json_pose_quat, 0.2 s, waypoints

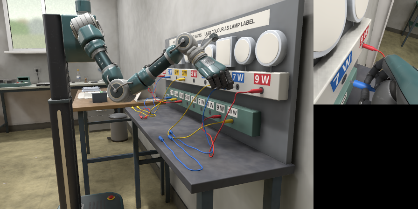R 544 -548 986, 47 3 -88, 6 -100 0, 1, tips 17 35 106, 18 57 109, 7 45 63, -10 43 56, -22 42 51. Base. Camera 124 -1269 1085, 22 96 -18, 97 -23 -3
{"arm": {"position": [0.544, -0.548, 0.986], "rotation": [0.009, -0.970, -0.030, -0.241], "gripper": 0.001, "thumb": [0.017, 0.035, 0.106], "index": [0.018, 0.057, 0.109], "middle": [0.007, 0.045, 0.063], "ring": [-0.010, 0.043, 0.056], "little": [-0.022, 0.042, 0.051]}, "base": [0.000, 0.000, 0.000]}

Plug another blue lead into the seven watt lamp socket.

{"arm": {"position": [0.553, -0.548, 0.986], "rotation": [0.009, -0.968, -0.035, -0.248], "gripper": 0.000, "thumb": [0.019, 0.041, 0.103], "index": [0.020, 0.050, 0.105], "middle": [0.007, 0.044, 0.063], "little": [-0.021, 0.042, 0.051]}}
